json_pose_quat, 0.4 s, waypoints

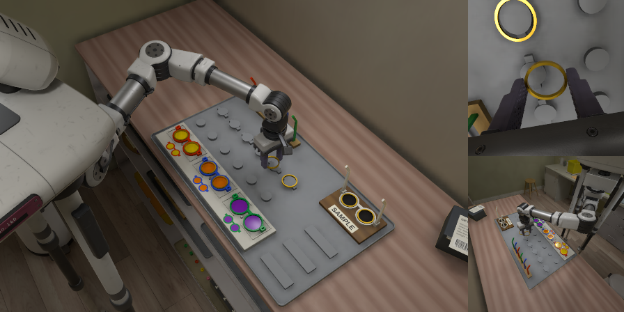R 667 -291 65, 0 0 -100, -94 33 0, 47. Base. Camera -111 -735 1134, 52 39 -76, 59 -81 -1
{"arm": {"position": [0.667, -0.291, 0.065], "rotation": [0.000, -0.577, 0.817, 0.000], "gripper": 0.047}, "base": [0.000, 0.000, 0.000]}

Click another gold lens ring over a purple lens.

{"arm": {"position": [0.537, -0.293, 0.069], "rotation": [-0.001, -0.577, 0.816, 0.001], "gripper": 0.044}}
